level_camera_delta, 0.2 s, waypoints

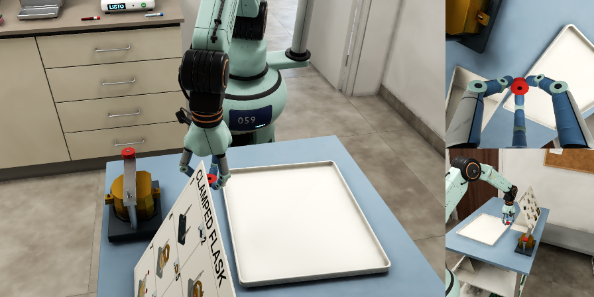R -34 564 657, 0 100 1, 98 0 19, 25, tips 0 -21 145, 18 10 146, -18 10 146. Base. Camera 693, -1 59 81, 100 1 0

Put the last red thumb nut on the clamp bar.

R460490489500467500486t500511495i484492492m516492492 B500500500
